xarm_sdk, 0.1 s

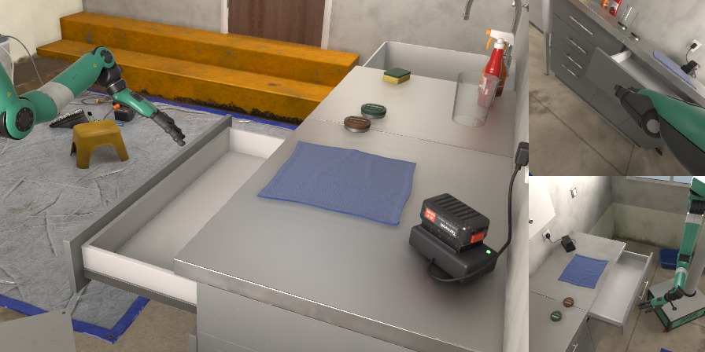R 534 321 65, -4 2 -100, 81 -59 -4, 35, tips 72 128 92, 37 177 119, 6 189 126. Camera 244 -1269 815, 36 80 -48, 92 -38 5
arm.set_servo_cartesian([534.0, 320.8, 65.2, -177.5, 0.6, 53.9])
arm.set_gripper_position(252)
arm.move_thumb(72.3, 127.7, 91.7)
arm.move_index(37.4, 177.3, 119.4)
arm.move_middle(6.0, 189.5, 125.6)

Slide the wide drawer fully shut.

arm.set_servo_cartesian([544.9, 310.1, 41.9, -177.3, 0.1, 53.9])
arm.set_gripper_position(250)
arm.move_thumb(72.3, 127.6, 91.8)
arm.move_index(37.4, 177.3, 119.5)
arm.move_middle(6.0, 189.2, 125.7)
